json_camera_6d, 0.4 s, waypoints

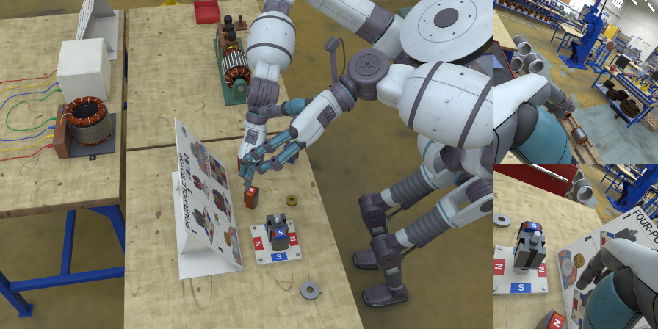R 21 27 1421, 1 64 77, -40 71 -59, 49, tips 21 10 153, 22 105 155, 9 55 93. L 28 -62 960, -83 19 52, 21 -76 61, 119, tips 21 14 152, 30 -130 154, 6 -130 154. Base. Camera 1267, 0 -65 -76
{"right": {"position": [0.021, 0.027, 1.421], "rotation": [0.918, 0.299, -0.262, -0.397, 0.705, -0.588], "gripper": 0.049, "thumb": [0.021, 0.010, 0.153], "index": [0.022, 0.105, 0.155], "middle": [0.009, 0.055, 0.093]}, "left": {"position": [0.028, -0.062, 0.960], "rotation": [-0.514, -0.616, -0.597, 0.208, -0.765, 0.610], "gripper": 0.119, "thumb": [0.021, 0.014, 0.152], "index": [0.030, -0.130, 0.154], "middle": [0.006, -0.130, 0.154]}, "base": [0.000, 0.000, 0.000]}

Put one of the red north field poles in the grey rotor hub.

{"right": {"position": [0.020, 0.059, 1.461], "rotation": [0.915, 0.305, -0.263, -0.402, 0.703, -0.586], "gripper": 0.049, "thumb": [0.021, 0.010, 0.153], "index": [0.022, 0.105, 0.155], "middle": [0.009, 0.054, 0.092]}, "left": {"position": [0.027, -0.062, 0.960], "rotation": [-0.515, -0.615, -0.597, 0.207, -0.765, 0.610], "gripper": 0.119, "thumb": [0.021, 0.014, 0.152], "index": [0.030, -0.130, 0.154], "middle": [0.006, -0.130, 0.154]}, "base": [0.000, 0.000, 0.000]}
